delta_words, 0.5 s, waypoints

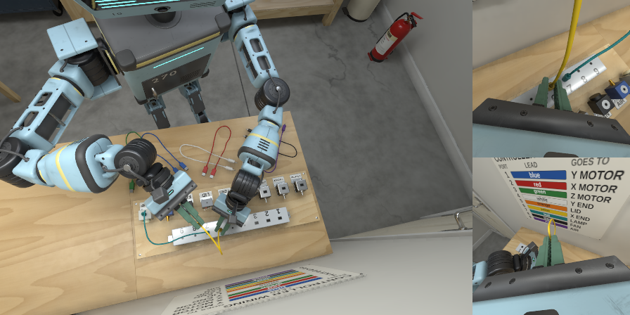R -40 638 57, 62 50 -60, -69 -1 -73, 3. L 24 890 56, -32 74 -59, -87 2 50, 13. Base. Camera 1847, 8 94 33, 100 -9 0

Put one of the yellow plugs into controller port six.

R right 0 close 3 L down 16 tipaway 0 close 13 B500500500
